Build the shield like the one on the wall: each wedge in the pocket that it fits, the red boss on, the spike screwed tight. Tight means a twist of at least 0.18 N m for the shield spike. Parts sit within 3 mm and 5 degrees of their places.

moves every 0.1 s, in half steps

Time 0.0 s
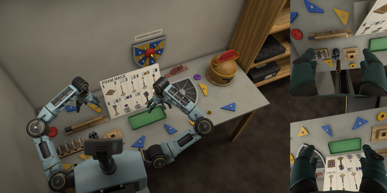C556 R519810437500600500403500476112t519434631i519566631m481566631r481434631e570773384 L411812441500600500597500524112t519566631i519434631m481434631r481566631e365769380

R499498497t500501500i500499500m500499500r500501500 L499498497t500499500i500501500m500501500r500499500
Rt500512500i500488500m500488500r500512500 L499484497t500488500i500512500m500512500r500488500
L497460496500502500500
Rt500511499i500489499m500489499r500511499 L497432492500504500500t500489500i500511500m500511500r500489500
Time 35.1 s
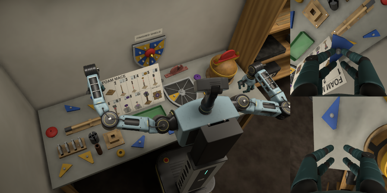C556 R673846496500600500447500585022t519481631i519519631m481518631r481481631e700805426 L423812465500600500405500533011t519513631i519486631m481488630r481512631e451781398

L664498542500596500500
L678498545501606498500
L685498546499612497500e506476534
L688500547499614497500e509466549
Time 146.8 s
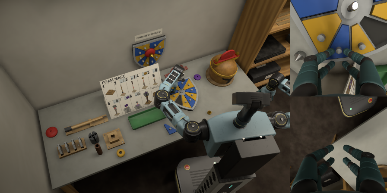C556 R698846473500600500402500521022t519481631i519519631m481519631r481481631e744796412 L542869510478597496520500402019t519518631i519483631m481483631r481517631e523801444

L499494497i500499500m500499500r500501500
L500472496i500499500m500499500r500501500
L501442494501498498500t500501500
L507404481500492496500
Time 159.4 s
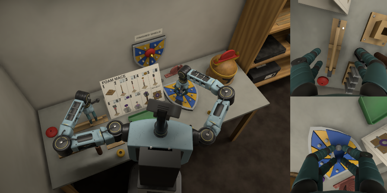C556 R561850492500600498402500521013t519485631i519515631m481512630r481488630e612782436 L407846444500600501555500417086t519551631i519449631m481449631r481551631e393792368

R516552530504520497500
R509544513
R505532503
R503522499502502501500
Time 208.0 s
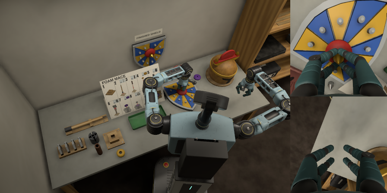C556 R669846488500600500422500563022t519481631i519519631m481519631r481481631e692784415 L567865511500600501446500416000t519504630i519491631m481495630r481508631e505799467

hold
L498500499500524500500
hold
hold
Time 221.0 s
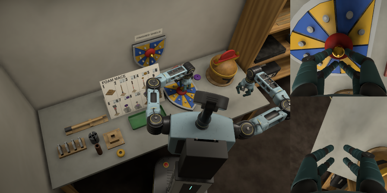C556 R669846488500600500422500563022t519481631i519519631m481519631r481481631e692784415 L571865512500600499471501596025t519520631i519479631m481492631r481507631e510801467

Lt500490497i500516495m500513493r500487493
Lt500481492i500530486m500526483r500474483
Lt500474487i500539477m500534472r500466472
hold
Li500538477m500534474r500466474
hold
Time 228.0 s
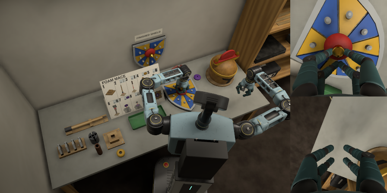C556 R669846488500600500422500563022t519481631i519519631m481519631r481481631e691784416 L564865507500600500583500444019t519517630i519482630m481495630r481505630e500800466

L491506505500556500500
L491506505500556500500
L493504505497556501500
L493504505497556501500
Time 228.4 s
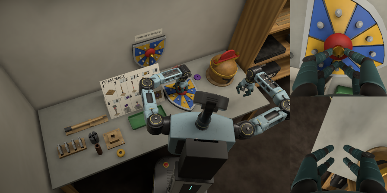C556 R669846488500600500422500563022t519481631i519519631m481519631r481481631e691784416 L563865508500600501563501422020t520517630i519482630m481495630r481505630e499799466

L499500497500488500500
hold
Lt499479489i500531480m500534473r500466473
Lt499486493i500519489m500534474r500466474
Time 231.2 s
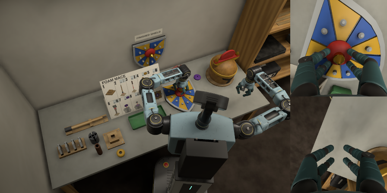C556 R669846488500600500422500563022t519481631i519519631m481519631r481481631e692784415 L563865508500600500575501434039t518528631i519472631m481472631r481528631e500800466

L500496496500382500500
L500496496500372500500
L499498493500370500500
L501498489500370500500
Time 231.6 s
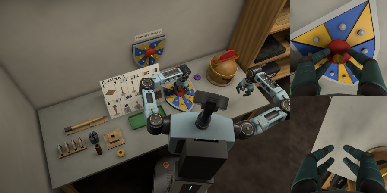C556 R669846488500600500422500563022t519481631i519519631m481519631r481481631e692784415 L564865507499600500599501487039t518527631i519472631m481472631r481527631e500800466

L505498485500370500500
L511496486500370500500
L515496487500368500500
L518496491500380500500
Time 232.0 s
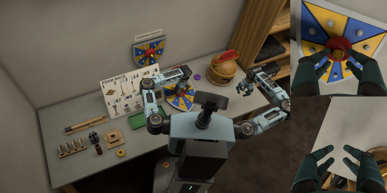C556 R669846488500600500422500563022t519481631i519519631m481519631r481481631e692784415 L566865505499600500578501562039t518527631i519472631m481472631r481527631e500801466

L516498494500402500500
L512498497500432500500t500495500i500505500m500505500r500495500
L505500498500462500500
Lt500495500i500505500m500505500r500495500
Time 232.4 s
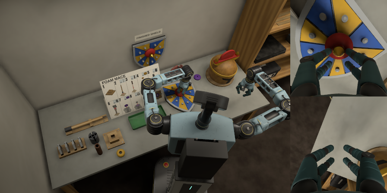C556 R669846488500600500422500563022t519481631i519519631m481519631r481481631e692784415 L568865505499600499551501586031t518523631i519476631m481476631r481524631e502801466

L499498497500494500500t500495500i500505500m500505500r500495500
Lt500495500i500505500m500505500r500495500
Lt500495500i500505500m500505500r500495500
Lt500501500i500505500m500505500r500495500
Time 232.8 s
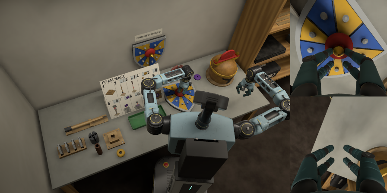C556 R669846488500600500422500563022t519481631i519519631m481519631r481481631e692784415 L568864505499600499549501587023t518520632i519480631m481482631r481518631e503801466

Lt500501500i500499500m500505500r500495500
Li500499500m500505500r500495500
L498500499m500505500r500495500
Lm500505500r500495500
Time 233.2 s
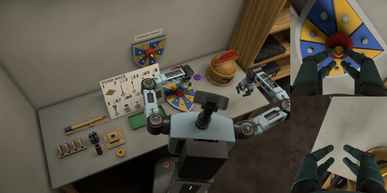C556 R669846488500600500422500563022t519481631i519519631m481519631r481481631e692784415 L568864505499600499549501587026t518521632i519479631m481487631r481513631e503801466

Lm500505500r500495500
Lm500505500r500495500
Lm500505500r500495500
Lm500505500r500495500
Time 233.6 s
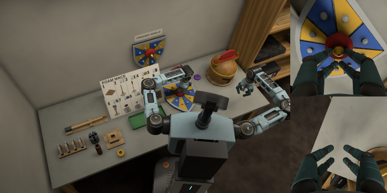C556 R669846488500600500422500563022t519481631i519519631m481519631r481481631e692784415 L568864505499600499549501587026t518521632i519479631m481492631r481508631e503801466

Lt500493498i500510497m500508497r500493497
Lt500482493i500526489m500522487r500479487
Lt500474488i500538479m500533475r500467476
Lt500473486i500539476m500535472r500466473
Lm500534473
hold
Lt500475487
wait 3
L498502499
L498506499
L497510496502502501500
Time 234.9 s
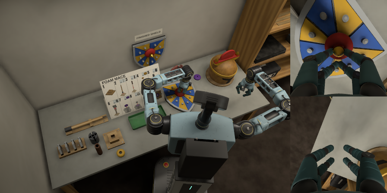C556 R669846488500600500422500563022t519481631i519519631m481519631r481481631e692784415 L568865505499600499549501587019t518517630i519482631m481495630r481505630e503801466

L497512496502504501500
L497510496500506500500
L496508498500508500500
L496508498499512497500
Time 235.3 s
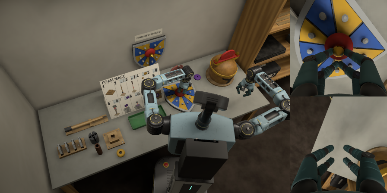C556 R669846488500600500422500563022t519481631i519519631m481519631r481481631e691784416 L568865505499600500551501586019t518517630i519482631m481495630r481505630e503802466

L496508498501512498500
L497508496501512498500
L497508496500510500500
hold
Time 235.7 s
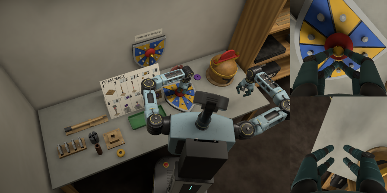C556 R669846488500600500422500563022t519481631i519519631m481519631r481481631e691784416 L568865505499600500557500583019t518517630i519482631m481495630r481505630e503802466

L496506498
hold
hold
L496506498499502497500
hold
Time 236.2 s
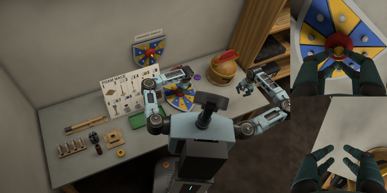C556 R669846488500600500422500563022t519481631i519519631m481519631r481481631e691784416 L568865505499600500558501582019t518517630i519482631m481495630r481505630e503801466

L496508498499504497500
L497508496498508499500
L497508496500510500500
L495506496500512500500
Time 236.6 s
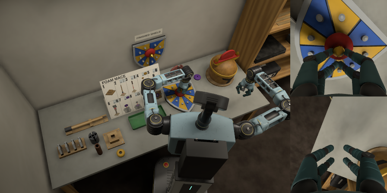C556 R669846488500600500422500563022t519481631i519519631m481519631r481481631e691784416 L568865505499600500560501580019t519517630i519482631m481495630r481505630e502802466

L495506496500512500500
hold
L496508498498508499500
hold
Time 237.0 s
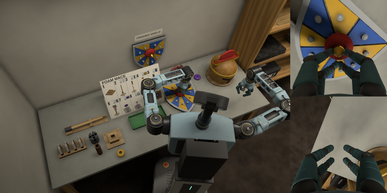C556 R669846488500600500422500563022t519481631i519519631m481519631r481481631e691784416 L567865504499600500564501577019t519517630i519482631m481495630r481505630e502801466

hold
hold
hold
L497508496501504498500
Lt500476489i500539475
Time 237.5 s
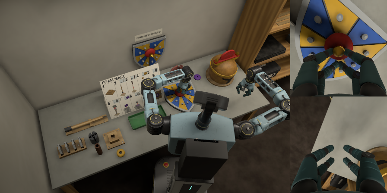C556 R669846488500600500422500563022t519481631i519519631m481519631r481481631e691784416 L567865504499600500565501576019t519517630i519482631m481495630r481505630e502801466

L497506496501506498500
L496506498498508499500
L496508498498508499500
hold
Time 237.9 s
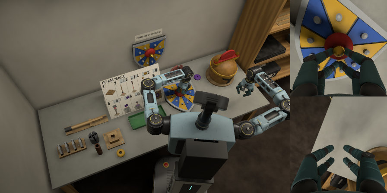C556 R669846488500600500422500563022t519481631i519519631m481519631r481481631e691784416 L567865504499600500567501574019t520517630i519482631m481495630r481505630e502801466

L496508498498506499500
hold
hold
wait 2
L498500499500500500500
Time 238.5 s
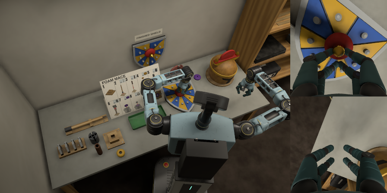C556 R669846488500600500422500563022t519481631i519519631m481519631r481481631e691784416 L567865504499600500568501573019t520517630i519482631m481495630r481505630e502801466

hold
hold
Lt498476489i501539475
L498500499500500500500i501539475
Li502539475
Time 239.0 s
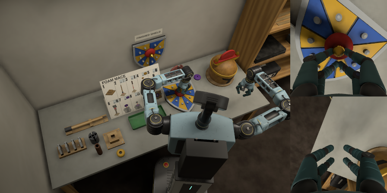C556 R669846488500600500422500563022t519481631i519519631m481519631r481481631e692784415 L567865504499600500567501574019t519517630i519482631m481495630r481505630e502801466

Lm500533473r500468474
Lm500532473
L498498499500500500500r500469474
Lm500531474r500470474
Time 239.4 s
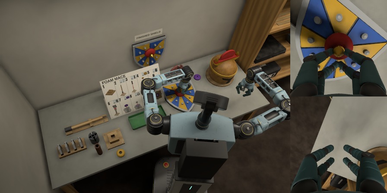C556 R669846488500600500422500563022t519481631i519519631m481519631r481481631e692784415 L567865504498600500566501575019t519517630i519482631m481495630r481505629e502801466

Lm500530474
Lr500471475
Lt500480491i500533481m500523481r500477481
L497500496t500492498i500514495m500506495r500494495
Lt500501500i500499500m500493501r500507501
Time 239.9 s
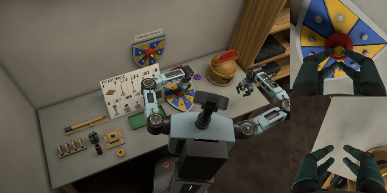C556 R669846488500600500422500563022t519481631i519519631m481519631r481481631e692784415 L567865504498600500566501575021t519518630i519482631m481494628r481506627e502801466

Lt500503500i500497500m500491502r500510502
Lt500504500i500495500m500490502r500511502
Lt500509500i500491500m500481502r500519502
Lt500509501i500494500r500515502
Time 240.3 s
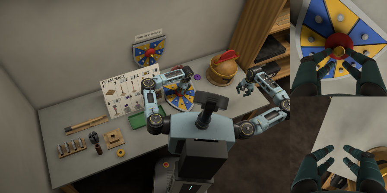C556 R669846488500600500422500563022t519481631i519519631m481519631r481481631e692784415 L567865504498600500567501574035t519526630i519475631m481480630r481521630e502801466

Lt500503500i500498500
L498496499t500498501m500495501
L496480498501504498500t500497500m500499500
L497458496r500500501
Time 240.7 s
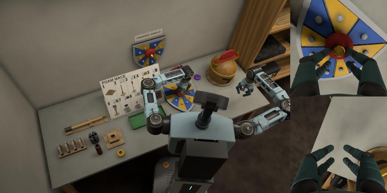C556 R669846488500600500422500563022t519481631i519519631m481519631r481481631e692784415 L567865504498600500567501574036t519526631i519474631m481472631r481527631e502801466

L495422493m500501500
L491388487t500506500i500494500m500495500r500505500
L485366475t500517500i500483500m500484500r500516500
L478360463t500516500
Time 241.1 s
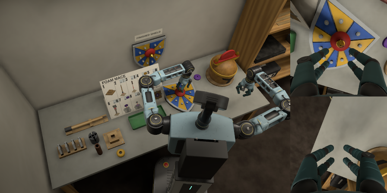C556 R669846488500600500422500563022t519481631i519519631m481519631r481481631e692784415 L566847502499600501568500573055t519536631i519465631m481464631r481536632e499795466

L472378448m500489500
L465400439
L464432436
L465456439
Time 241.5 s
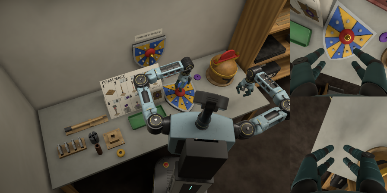C556 R669846488500600500422500563022t519481631i519519631m481519631r481481631e692784415 L562832493499600501568500573068t519542631i519458631m481457631r481543631e492788464

L469476449
L475488459
L483496472
L489498481
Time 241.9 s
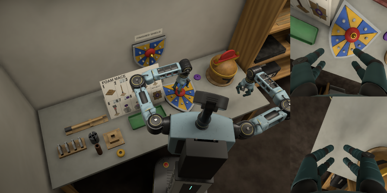C556 R669846488500600500422500563022t519481631i519519631m481519631r481481631e692784415 L558830487499600501568500573069t519542631i519458631m481457631r481543631e487787463

hold
hold
L497500496
L497500496
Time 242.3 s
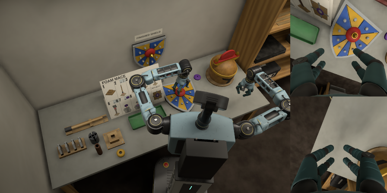C556 R669846488500600500422500563022t519481631i519519631m481519631r481481631e692784415 L558830487499600500568500573069t519542631i519458631m481457631r481543631e487787462

hold
hold
hold
hold
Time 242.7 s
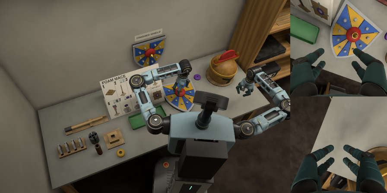C556 R669846488500600500422500563022t519481631i519519631m481519631r481481631e692784415 L558830487499600500568501573069t519542631i519458631m481457631r481543631e487787462

done
